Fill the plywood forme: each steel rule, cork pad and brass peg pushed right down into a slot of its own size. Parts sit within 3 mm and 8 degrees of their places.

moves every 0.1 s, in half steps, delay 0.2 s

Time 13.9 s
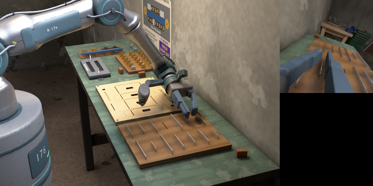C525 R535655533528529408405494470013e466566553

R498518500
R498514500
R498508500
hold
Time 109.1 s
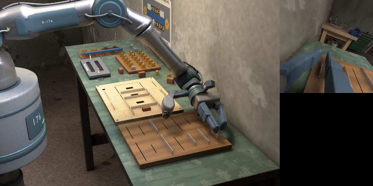C525 R554655507527529408405494470013e470568559

R498506502
R495514503500498502500
R496520501
R498518500
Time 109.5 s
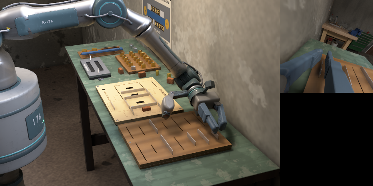C525 R554657508527529408405493469013e470569559

R498514500
R498508500
hold
hold
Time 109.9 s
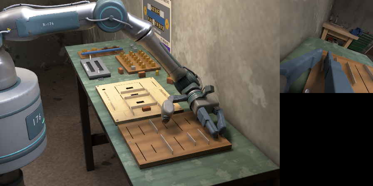C525 R554660508528529408405493469013e471572559

hold
hold
hold
R498496498
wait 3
R500498500
R504498501500500500487
hold
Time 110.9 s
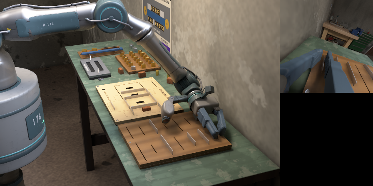C525 R554660508528529408405493469013e471573559

hold
hold
hold
hold
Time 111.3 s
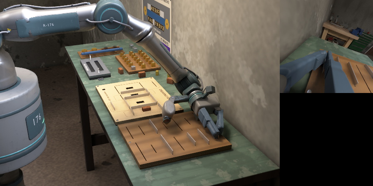C525 R555661508528529408405493469001e471573559

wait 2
R496484497
R496468497
R496456497
R494458501
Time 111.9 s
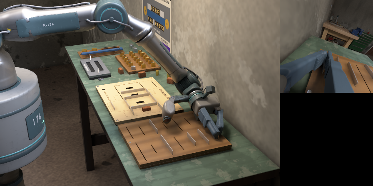C525 R555659508528529408405493469001e471570559

R483468513
R466480530500502500500
R441488554502502500500
R423488573
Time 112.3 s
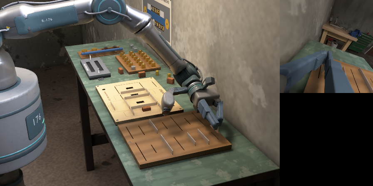C525 R554652509528529409405493469001e470565560

R410490585
R406492588502502500500
R403494589504502501500
R403496589
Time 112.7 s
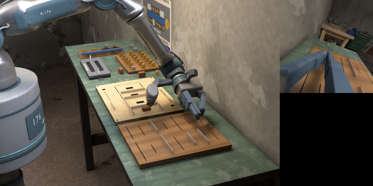C525 R537650525528530409405494469001e464552572

R403498589504502503500
R405498590
R405498590
R403502589502502500500
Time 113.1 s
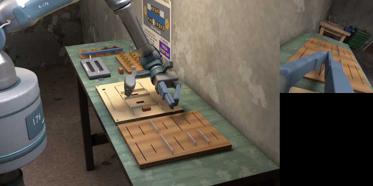C525 R521650542528532409405494468001e458546583

R403504589504502501500
R403504589504502501500
R405506590504502501500
R406508588
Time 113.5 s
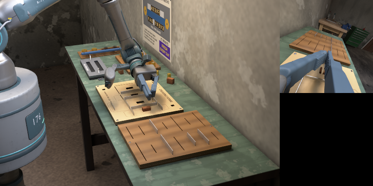C525 R499650564528533410405494469001e446542601

R413508581504502503500
R426510569
R450510547
R473514525
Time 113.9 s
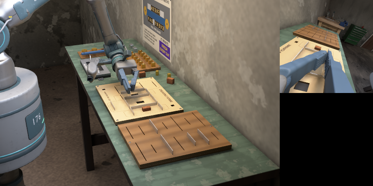C525 R481652582527535410405494469001e435542614

R488516508
R496516501
R498510500
hold
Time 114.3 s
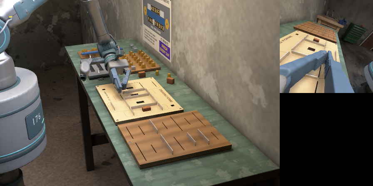C525 R476655587526535410405494469001e433545616

hold
hold
R498500498
R498504498
R498506498
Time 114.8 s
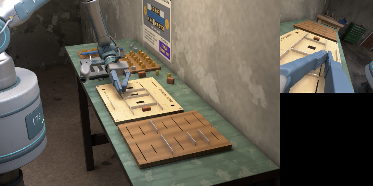C525 R476656587526536410405494469001e433546617

R498508498
R498506500
R500502500500498500500
R502500500
